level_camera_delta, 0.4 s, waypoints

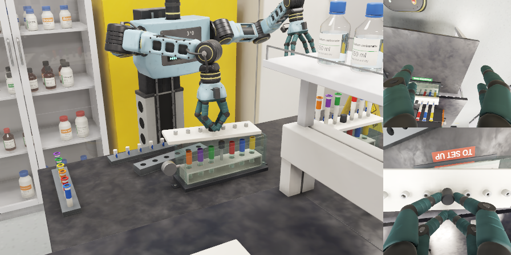R 56 424 1062, 5 99 -9, 95 -2 31, 15, tips 19 -14 130, 19 16 131, -19 6 131, -19 -4 131. L 461 322 1631, 14 97 -22, 84 0 54, 112, tips 19 66 131, 19 -66 131, -19 -66 131, -19 66 131. Base. Camera 615, -1 38 93, 100 3 0

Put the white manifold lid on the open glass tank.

R536508516500486499485t500527484i500459470m500460465r500540463 L500500500 B500500500
